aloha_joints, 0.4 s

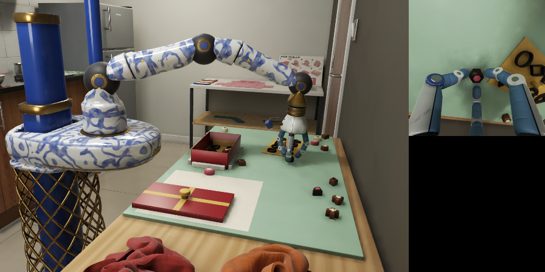R joints -23 67 -17 49 24 67 -78, 658 202 36, -4 11 -99, 11 99 11, 35, tips 0 -26 146, 22 13 147, -22 13 146. Torso joints 506. Base. Camera 672 -929 424, -27 92 -29, 96 28 2
[-0.394, 1.168, -0.292, 0.854, 0.423, 1.174, -1.360, 0.25, 0.000, -0.026, 0.146, 0.022, 0.013, 0.147, -0.022, 0.013, 0.146, 0.506, 0.000, 0.000, 0.000]

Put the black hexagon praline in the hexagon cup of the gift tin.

[-0.394, 1.170, -0.289, 0.868, 0.426, 1.154, -1.360, 0.25, 0.000, -0.026, 0.146, 0.022, 0.013, 0.146, -0.023, 0.013, 0.146, 0.506, 0.000, 0.000, 0.000]
